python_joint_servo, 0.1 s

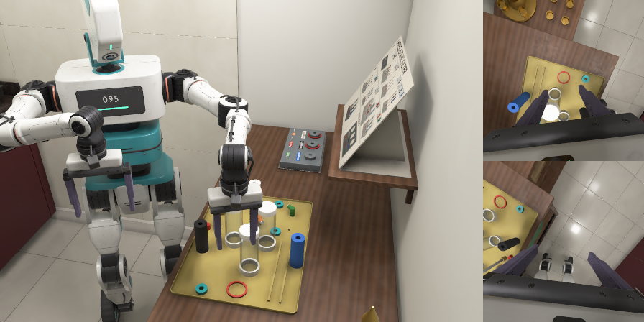R joints 95 7 -75 70 -91 106 -117, 508 -15 252, 0 0 -100, 0 -100 0, 128. L joints 93 26 -85 39 87 -97 14, 630 316 187, -1 0 -100, 3 -100 0, 78. Torso joints 390. Base. Camera 1506 185 985, -84 14 -53, 18 98 -1
right.servo_j([1.660, 0.129, -1.312, 1.215, -1.582, 1.855, -2.045])
right.gripper.move(0.128)
left.servo_j([1.629, 0.460, -1.479, 0.677, 1.514, -1.690, 0.243])
left.gripper.move(0.078)
torso.move(0.390)
base.move(0.000, 0.000, 0.000)

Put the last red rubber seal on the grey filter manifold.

left.servo_j([1.622, 0.466, -1.478, 0.686, 1.510, -1.679, 0.245])
